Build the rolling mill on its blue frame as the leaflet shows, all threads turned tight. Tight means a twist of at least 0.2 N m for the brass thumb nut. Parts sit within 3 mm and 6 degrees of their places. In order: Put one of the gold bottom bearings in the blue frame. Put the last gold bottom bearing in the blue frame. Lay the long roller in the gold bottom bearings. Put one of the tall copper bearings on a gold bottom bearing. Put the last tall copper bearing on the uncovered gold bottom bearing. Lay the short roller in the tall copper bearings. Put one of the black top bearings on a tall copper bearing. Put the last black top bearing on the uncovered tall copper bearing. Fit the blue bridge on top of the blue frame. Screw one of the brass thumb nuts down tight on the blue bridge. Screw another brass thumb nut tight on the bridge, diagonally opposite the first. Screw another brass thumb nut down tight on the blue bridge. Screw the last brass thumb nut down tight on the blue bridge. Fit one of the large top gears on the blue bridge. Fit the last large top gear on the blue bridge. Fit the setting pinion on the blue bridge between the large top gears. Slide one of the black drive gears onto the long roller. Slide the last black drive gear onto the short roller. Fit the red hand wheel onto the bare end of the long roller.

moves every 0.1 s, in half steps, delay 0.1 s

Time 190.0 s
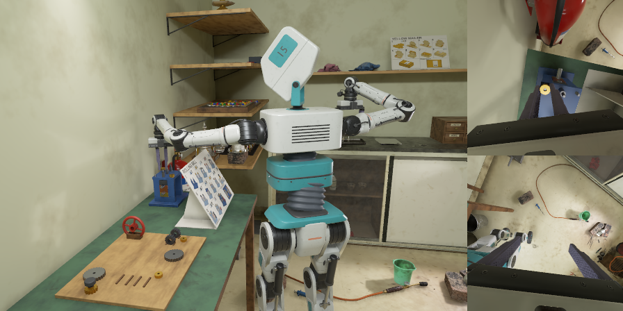C514 R655583693500600500597500523128e704549647 L402625683500600500600500497025e440573620

L500500500500600500500
L502500499500600500500
L502500499500600500500
L502500499499600498500
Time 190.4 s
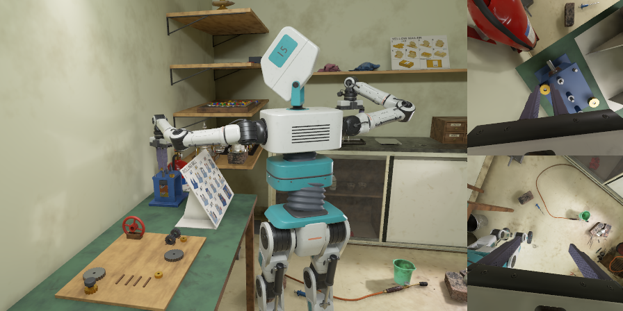C514 R655583693500600500597500523128e704549647 L402625683499600500570501429025e440572619

L502500499499598498500
L502500499500598500500
L502500499500600500500
L502500499499600498500
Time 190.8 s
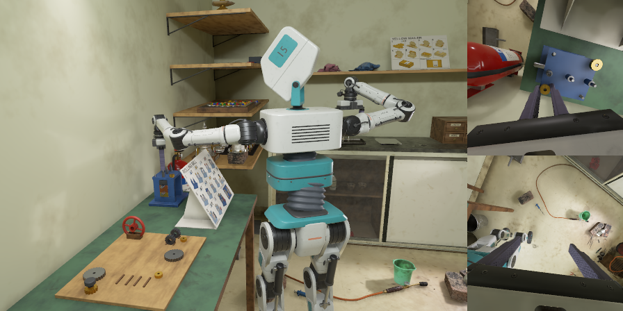C514 R655583693500600500597500523128e704549647 L402625683499600501502501400025e439571618

L502500499499600498500
L502500499500590500500
L502500499500572500500
L501500497498548501511
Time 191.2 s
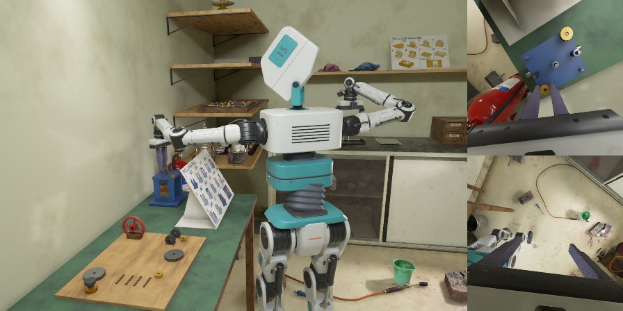C514 R655583693500600500597500523128e704549647 L402625683500600501437500422025e439570618

L501500497498526501500
hold
L500500500500496500500
L500500500500480500500
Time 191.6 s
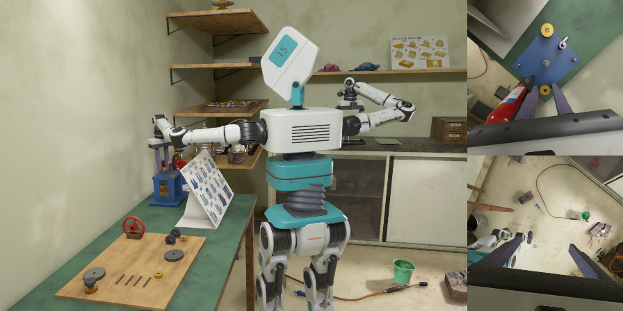C514 R655583693500600500597500523128e704549647 L402625683500600500425500434036e439570618

L500500500500462500500
L500500500500440500500
L501500502500418500500
L500500500500404500500
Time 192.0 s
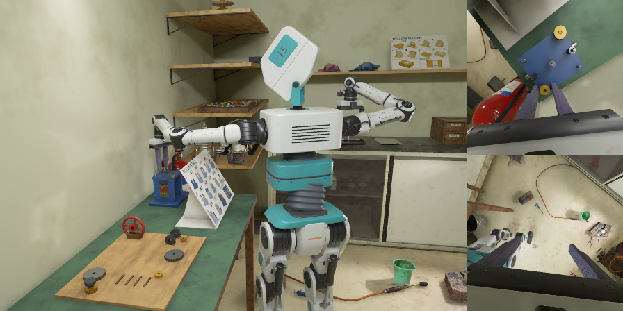C514 R655583693500600500597500523128e704549647 L402625683500600500453500412036e439570619

L500500500500400500500
L500500500500402500500
L500500500500402500500e503510503
L500500500500400500500
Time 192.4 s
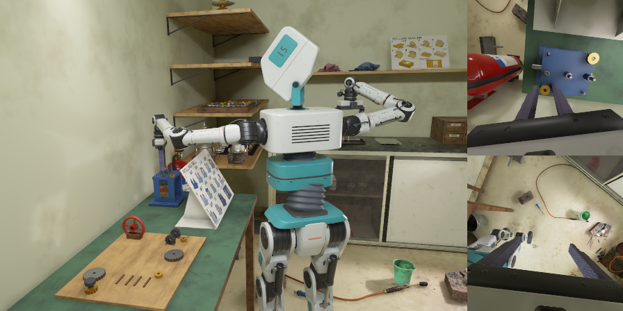C514 R655583693500600500597500523128e704549647 L402625683500600500526500403036e440571619

L500502500500400500500
L500500500500402500500
L500500500501402502500
L500500500501402502500
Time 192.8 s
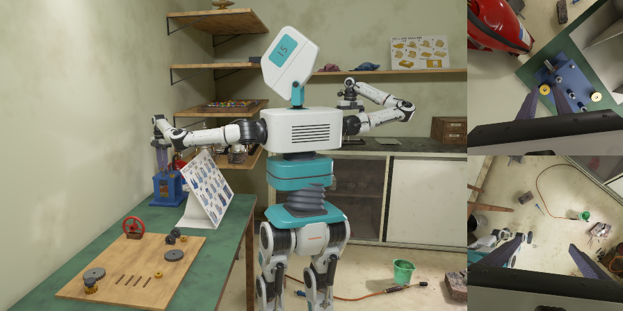C514 R655583693500600500597500523128e704549647 L402625683500600500585500448036e440573619

L500500500500400500500
L500500500500400500500
L500500500500402500500
L500500500500412500500
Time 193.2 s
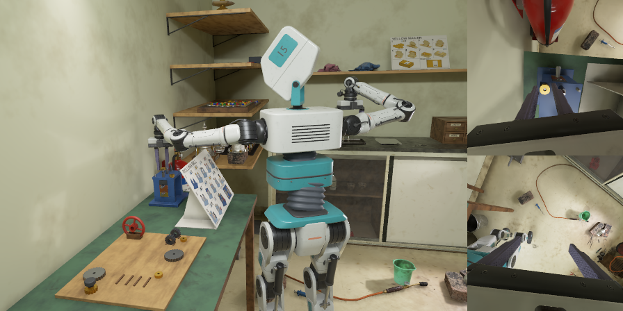C514 R655583693500600500597500523128e704549647 L402625683500600500599500512036e440573620

L500500500500428500500
L500500500500452500464
L500500500500474500500
L500500500500490500500
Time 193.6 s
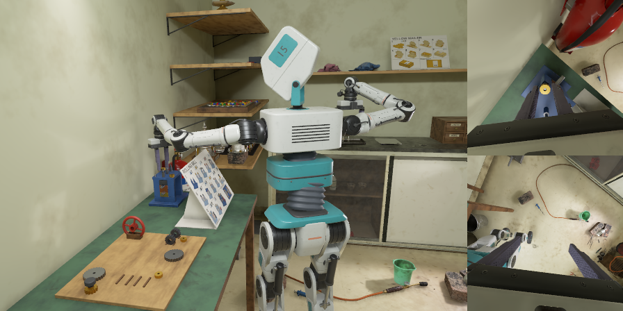C514 R655583693500600500597500523128e704549647 L402625683500600500579500561036e440574620

hold
hold
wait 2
L500500500500502500500
L500500500500506500500
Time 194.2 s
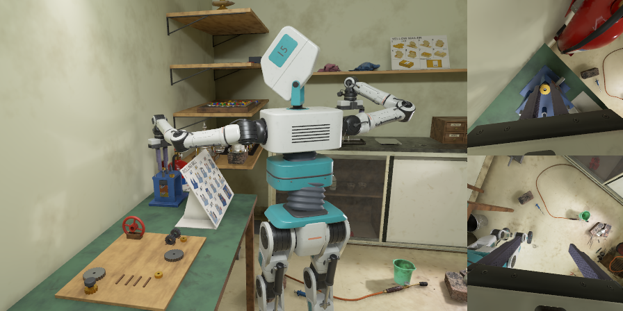C514 R655583693500600500597500523128e704549647 L402625683500600500576500564025e440574620

L500500500500518500500
L500500500500538500500
L500500500500562500500
L500500500500582500500
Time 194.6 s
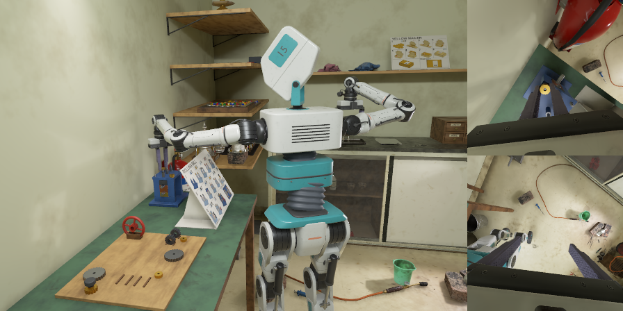C514 R655583693500600500597500523128e704549647 L402625683500600500592500540025e440573620

L500500500500594500500
L500500500500598500500
L500500500500598500500
L500500500500600500500
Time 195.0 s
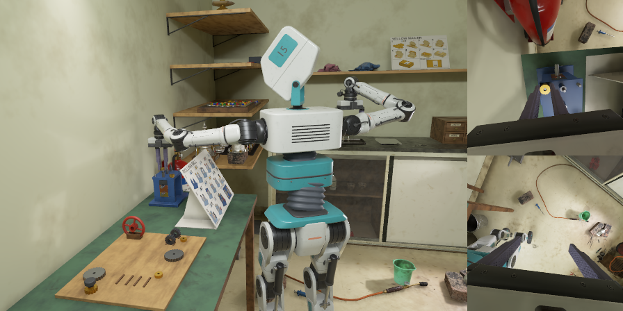C514 R655583693500600500597500523128e704549647 L402625683500600500597500478025e440572619

L500500500500600500500
L502500499500598500500
L502500499500598500500
L502500499499600498500
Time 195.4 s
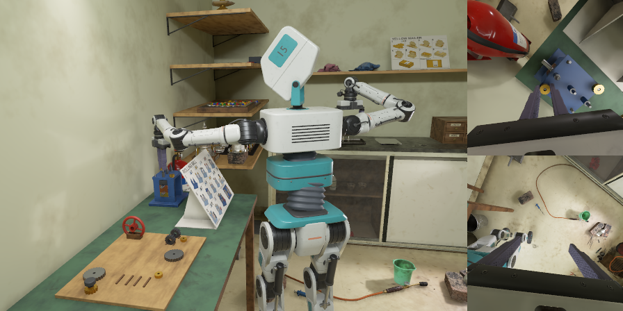C514 R655583693500600500597500523128e704549647 L402625683499600500548501412025e440571619

L502500499499600498500
L502500499499600498500
L502500499499598498500
L502500499500598500500
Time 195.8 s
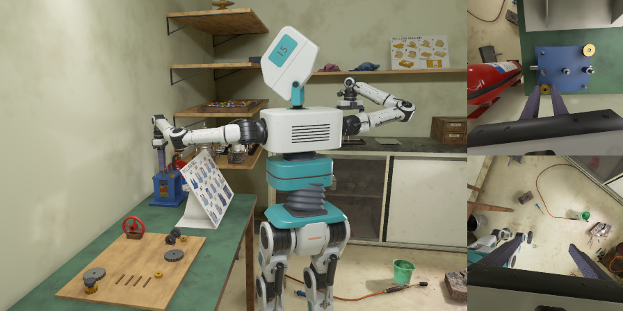C514 R655583693500600500597500523128e704549647 L402625683500600500474500403025e440570619

L502500499500590500500
L501500497500572500500
L501500497500548500511
L501500497497526499500
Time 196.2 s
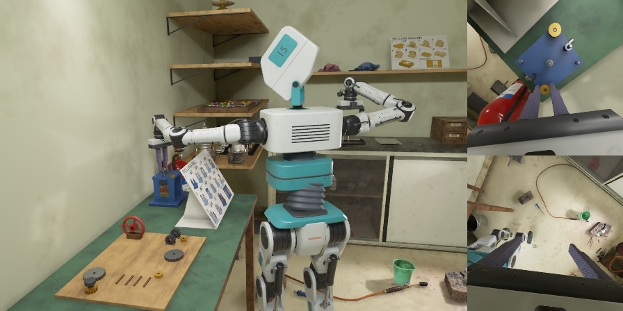C514 R655583693500600500597500523128e704549647 L402625683500600501427500431025e439570618

hold
L501500497500496500500
L500500500500480500500
L500500500500462500500
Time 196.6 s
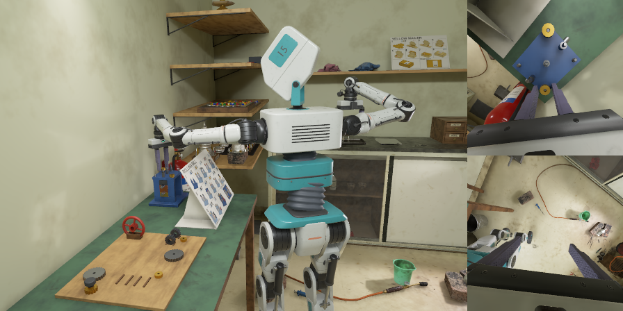C514 R655583693500600500597500523128e704549647 L402625682500600500429500430036e439570618

L501500502500440500500
L500500500500418500500
L500500500500404500500e502512506
L500500500500400500500
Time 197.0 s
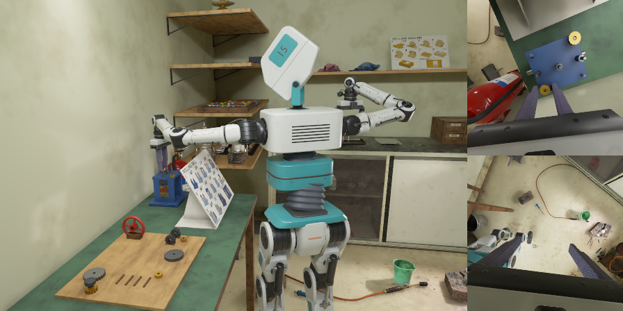C514 R655583693500600500597500523128e704549647 L402625683500600500479500402036e440571619

L500502500500402500500
L500500500500402500500
L500500500500400500500
L500500500500400500500
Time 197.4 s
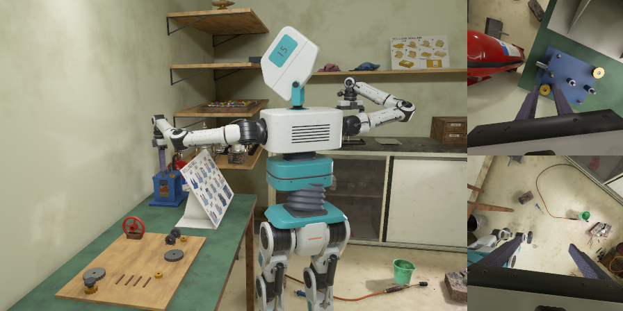C514 R655583693500600500597500523128e704549647 L402625683500600500553500415036e440572619

L500500500500402500500
L500500500500402500500
L500500500500402500500
L500500500498400501500
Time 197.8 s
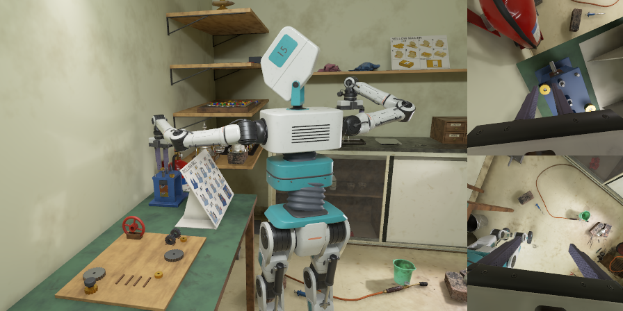C514 R655583693500600500597500523128e704549647 L402625683500600501597500474036e440573619

L500500500498400501500
L500500500501402502500
L500500500501412502500
L500500500500428500500
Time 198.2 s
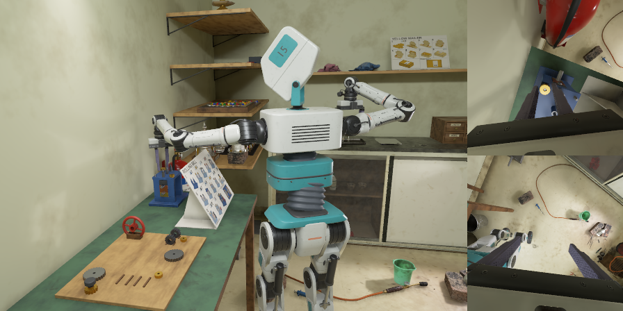C514 R655583693500600500597500523128e704549647 L402625683500600500589500545036e440574620

L500500500500452500464
L500500500500474500500
L500500500500490500500
L500500500
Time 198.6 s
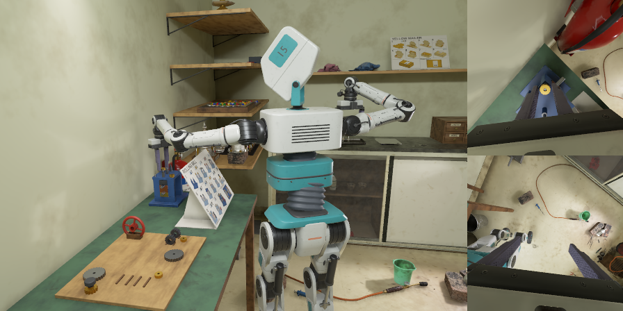C514 R655583693500600500597500523128e704549647 L402625683500600500576500565026e440574620

L500500500500500500500
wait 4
L500500500500502500500
L500500500500506500500
L500500500500520500500
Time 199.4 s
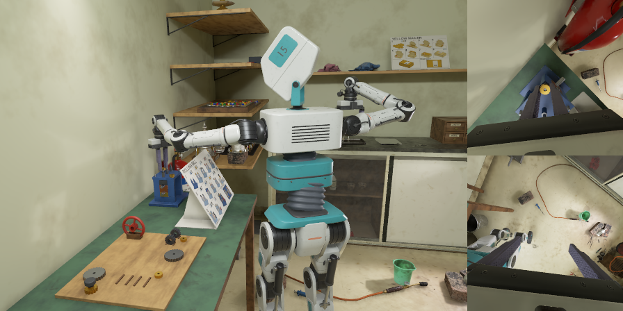C514 R655583693500600500597500523128e704549647 L402625683500600500576500565025e440574620

L500500500500538500500
L500500500500560500500
L500500500500582500500
L500500500500594500500
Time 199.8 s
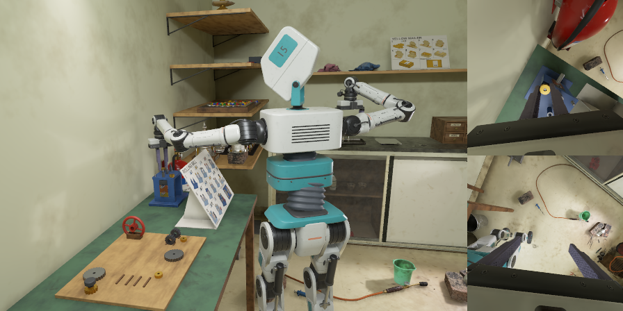C514 R655583693500600500597500523128e704549647 L402625683500600500594500533025e440573620

L500500500500598500500
L500500500500600500500
L500500500499600498500
L502500499499600498500
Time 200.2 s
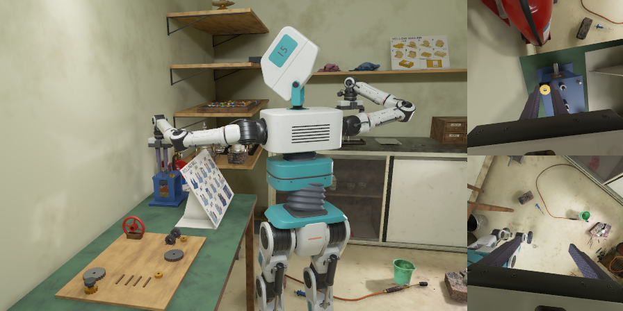C514 R655583693500600500597500523128e704549647 L402625683500600500595501469025e440572619

L502500499500598500500
L502500499500598500500
L502500499499600498500
L502500499499600498500
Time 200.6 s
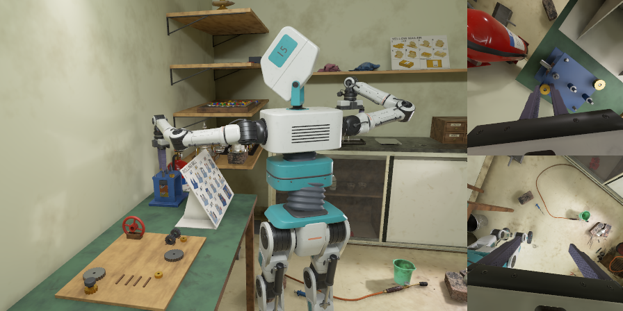C514 R655583693500600500597500523128e704549647 L402625683500600500539501408025e440571619

L502500499500598500500
L502500499500598500500
L502500499499600498500
L502500499499590498500
